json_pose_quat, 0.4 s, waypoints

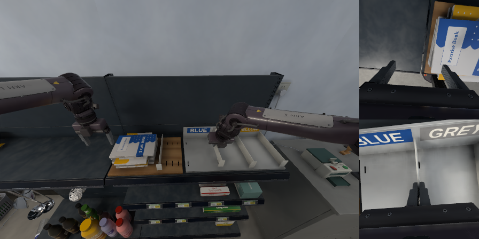R 590 -217 1106, 42 -1 -91, -1 -100 0, 2. L 557 353 1182, 0 0 -100, 0 -100 0, 100. Base. Camera 145 -3 1595, 81 -4 -58, -4 -100 0
{"right": {"position": [0.590, -0.217, 1.106], "rotation": [0.002, 0.977, -0.005, 0.215], "gripper": 0.002}, "left": {"position": [0.557, 0.353, 1.182], "rotation": [0.002, 1.000, 0.001, -0.001], "gripper": 0.100}, "base": [0.000, 0.000, 0.000]}

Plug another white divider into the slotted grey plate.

{"right": {"position": [0.592, -0.220, 1.092], "rotation": [0.002, 0.976, -0.004, 0.219], "gripper": 0.000}, "left": {"position": [0.558, 0.353, 1.182], "rotation": [0.001, 1.000, 0.001, -0.001]}}
